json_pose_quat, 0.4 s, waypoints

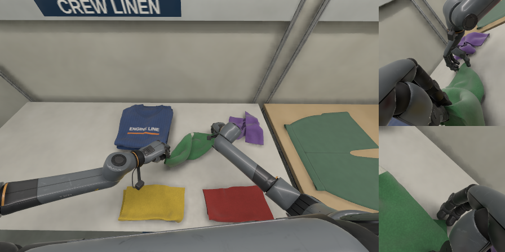R 571 -196 849, 3 0 -100, 100 -1 3, 52, tips 17 13 123, 27 81 124, 6 81 124, -16 81 121. L 417 72 953, 22 -28 -93, -60 71 -36, 0, tips 13 -40 123, 24 -51 125, 6 -55 126, -13 -47 121. Base. Head -5 52. Camera 125 -6 1536, 61 -5 -79, -9 -100 0
{"right": {"position": [0.571, -0.196, 0.849], "rotation": [0.009, 0.710, 0.704, 0.010], "gripper": 0.052, "thumb": [0.017, 0.013, 0.123], "index": [0.027, 0.081, 0.124], "middle": [0.006, 0.081, 0.124], "ring": [-0.016, 0.081, 0.121]}, "left": {"position": [0.417, 0.072, 0.953], "rotation": [0.058, -0.336, 0.924, -0.174], "gripper": 0.000, "thumb": [0.013, -0.040, 0.123], "index": [0.024, -0.051, 0.125], "middle": [0.006, -0.055, 0.126], "ring": [-0.013, -0.047, 0.121]}, "base": [0.000, 0.000, 0.000], "head": [-0.086, 0.908]}

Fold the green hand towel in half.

{"right": {"position": [0.571, -0.196, 0.847]}, "left": {"rotation": [0.057, -0.336, 0.924, -0.174], "thumb": [0.022, -0.080, 0.100], "index": [0.022, -0.025, 0.111], "middle": [0.006, -0.039, 0.118], "ring": [-0.013, -0.048, 0.121]}}
